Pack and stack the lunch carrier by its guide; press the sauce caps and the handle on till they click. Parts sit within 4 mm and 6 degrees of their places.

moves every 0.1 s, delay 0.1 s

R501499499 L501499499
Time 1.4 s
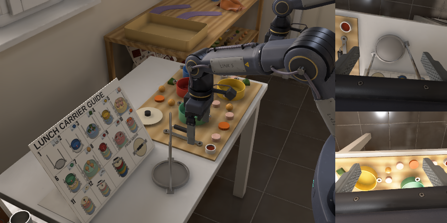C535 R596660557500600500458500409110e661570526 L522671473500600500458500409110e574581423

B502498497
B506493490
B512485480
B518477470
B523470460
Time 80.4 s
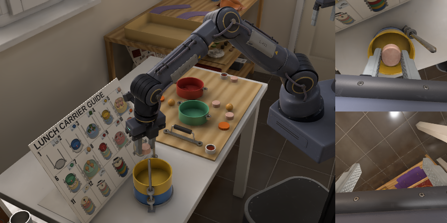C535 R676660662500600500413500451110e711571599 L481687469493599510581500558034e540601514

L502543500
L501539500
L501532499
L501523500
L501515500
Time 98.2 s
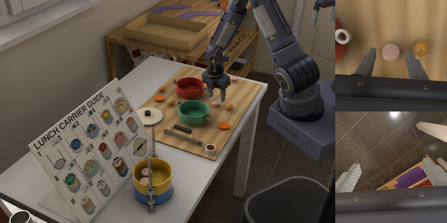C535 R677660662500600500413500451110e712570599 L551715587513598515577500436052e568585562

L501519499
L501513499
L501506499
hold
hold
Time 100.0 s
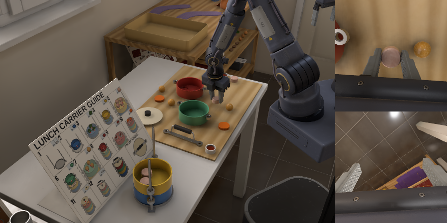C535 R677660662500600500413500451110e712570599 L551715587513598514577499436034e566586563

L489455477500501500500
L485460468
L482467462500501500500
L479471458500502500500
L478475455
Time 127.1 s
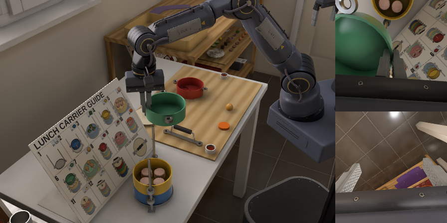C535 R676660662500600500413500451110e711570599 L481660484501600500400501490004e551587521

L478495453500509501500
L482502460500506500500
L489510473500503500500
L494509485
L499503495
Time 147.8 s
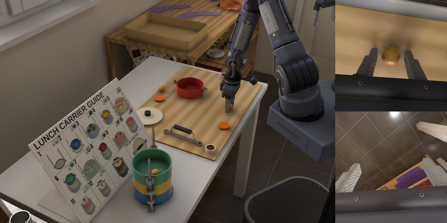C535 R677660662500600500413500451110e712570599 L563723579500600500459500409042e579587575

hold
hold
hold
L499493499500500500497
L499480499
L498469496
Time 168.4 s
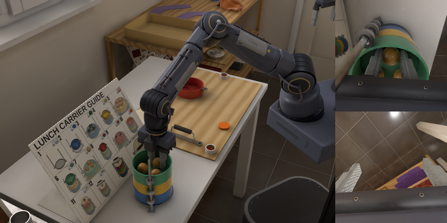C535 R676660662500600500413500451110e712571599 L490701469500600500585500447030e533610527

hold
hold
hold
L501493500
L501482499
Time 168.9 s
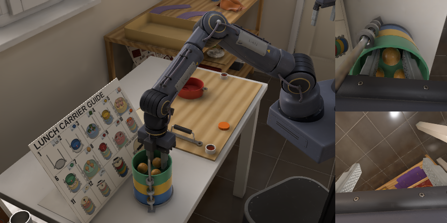C535 R676660662500600500413500451110e712571599 L490701470500600500585500447040e533610527

L501467499
L502455499
L502448500e513479502
L502445501e513480501
L502449507500502500500e515480503
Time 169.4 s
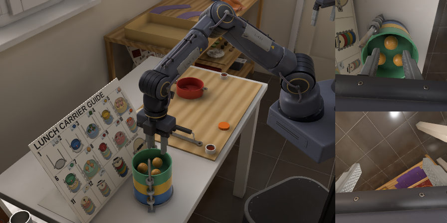C535 R676660662500600500413500451110e711571599 L490682470500600500585500447040e538602528

L504457517500505500500e518478508
L508470530501508500500e522477515
L510484542501512500500
L511495550500516500500
L512503553500518500500
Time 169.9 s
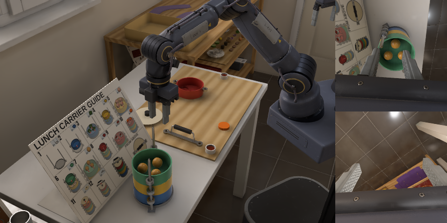C535 R676660662500600500413500451110e712571599 L493663482500600500578501437040e549589534

L512510550500518499500
L511514550500518499500e520489518
L511515550500518500500e518491518
L511517549501518500500e516493516
L511519549501518500500
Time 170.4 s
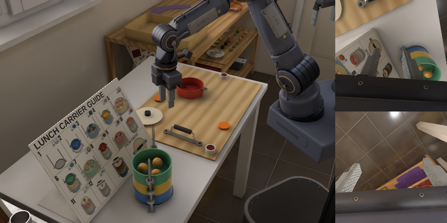C535 R676660662500600500413500451110e711570599 L498668510500600500552500415040e563581545

L511519547500518500500
L511519548500518500500
L510520548500518500500
L510521548500518500500
L511522548500518500500
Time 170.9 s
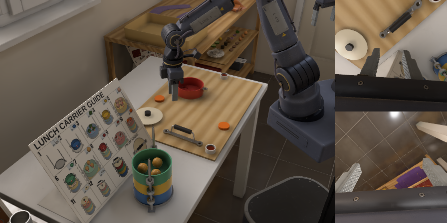C535 R677660662500600500413500451110e712570599 L503679537500600500520500402040e569580553

L510522547501518500500e503509520
L510522546501517500500
L511522548500518500500
L510522548500518500500
L510522548501518500500
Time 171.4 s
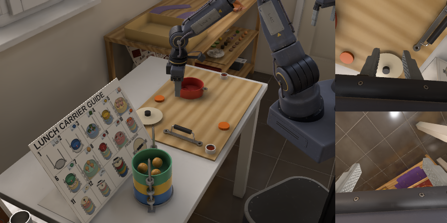C535 R677660662500600500413500451110e712571599 L509692564500600500486500401040e570585564

L510521546501517500500
L511521547501516500500
L510521547501513500500
L509518542500508500500
L507513533500504500500e505516521
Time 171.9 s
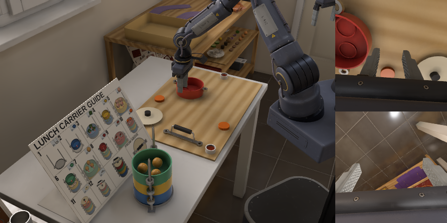C535 R677660662500600500413500451110e712571599 L514704590501600500457500410040e570593575

L505507520
L502503508
hold
L500499499
hold
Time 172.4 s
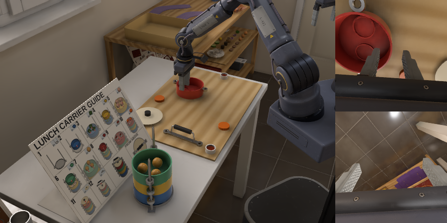C535 R677660662500600500413500451110e712570599 L516709600501600500454500411040e571598582

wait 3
L499500499
hold
L500499499
hold
L501501499
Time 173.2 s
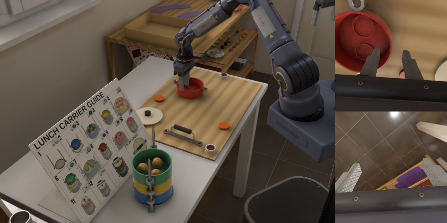C535 R677660662500600500413500451110e712570599 L515709600501600500454500411040e571598581

L501512499
L501522499
L500522499500501501500
L500516500
L500508499
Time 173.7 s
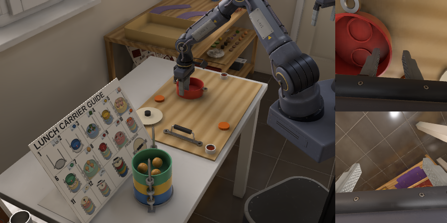C535 R677660662500600500413500451110e712570599 L516716600500600500453500412040e569602583

hold
hold
hold
L501499500500500500461
hold
hold
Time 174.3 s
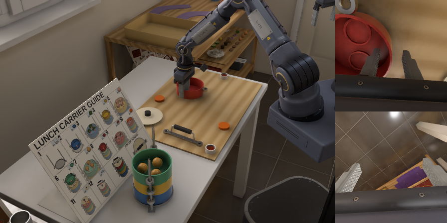C535 R677660662500600500413500451110e712570599 L516718600500600500453500412040e568603584

L500500499
hold
hold
hold
hold
L500492499
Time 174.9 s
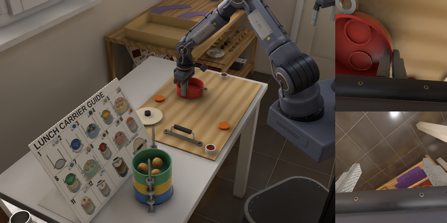C535 R677660662500600500413500451110e712570599 L516718600500600500453500412004e568603584

L500480498
L499467494501501500500
L496455487501503500500e509475483
L494453478500506499500
L491456470500509499500
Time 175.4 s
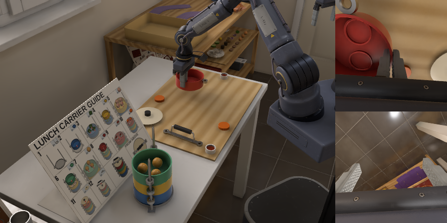C535 R677660662500600500413500451110e712570599 L514703596500600500450500413004e571595579

L488462464500511500500
L487466459500511500500
L486469456500512500500
L485472454500513500500
L486476455500512500500
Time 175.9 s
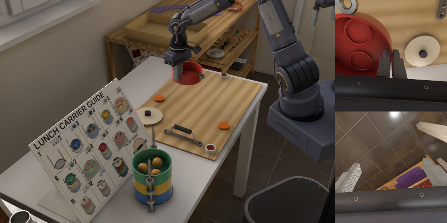C535 R677660662500600500413500451110e712570599 L507683575500600500432500426004e571582561

L485477454500512500500e496492474
L484478451500512500500
L485481452500512500500
L485483451500512500500
L484484450499512500500
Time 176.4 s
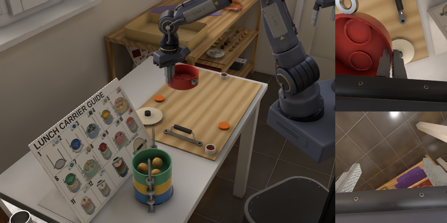C535 R677660662500600500413500451110e712570599 L499672549500600500417500444004e569577545

L484485450499512500500
L485487451500512500500
L484488450500512500500
L484488449500512500500
L484490449500512500500
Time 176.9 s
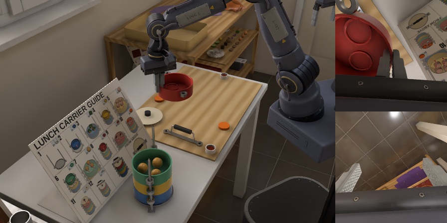C535 R677660662500600500413500451110e712570599 L490665522500600500406500465004e563579535

L484491449500512500500
L484492448500513500500
L484494449500512500500
L484495448500512501500
L484496449500512501500
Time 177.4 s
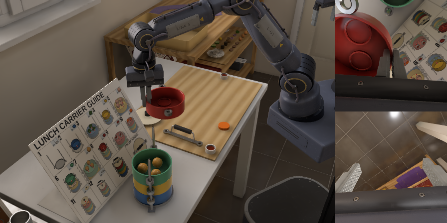C535 R676660662500600500413500451110e712570599 L481661494501600500401501487004e552586527

L484497449500510500500
L484500448500508500500
L486501453500506501500
L490501465
L495500478
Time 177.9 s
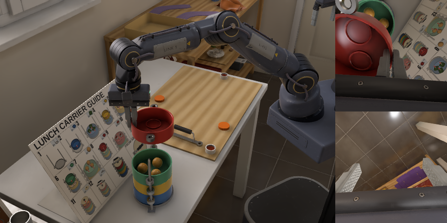C535 R676660662500600500413500451110e711571599 L472661467500600500400500503004e539603511

L499500491499500500500
hold
hold
hold
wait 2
L503498500
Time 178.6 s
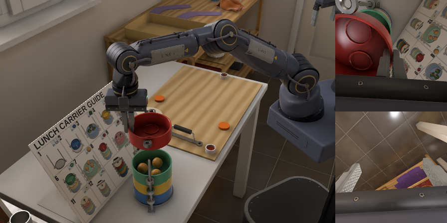C535 R676660662500600500413500451110e711571599 L471662464500600500400500503004e537608506

L503498500
hold
hold
L502511500
L502523500501500500500e496504506
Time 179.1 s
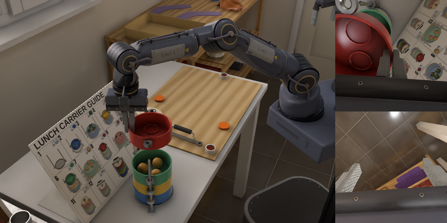C535 R676660662500600500413500451110e711571599 L471662464500600500400500503004e537607506

L502526500
L502523500
L502517500
L502513500
L501514500
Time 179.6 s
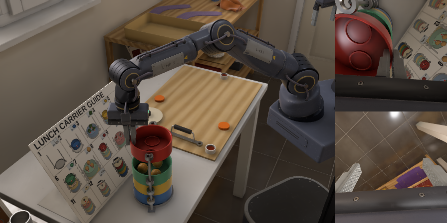C535 R676660662500600500413500451110e711570599 L472674464500600501400500503004e536609508

L501519500
L501520499
L502518499
L502513500
L501508501
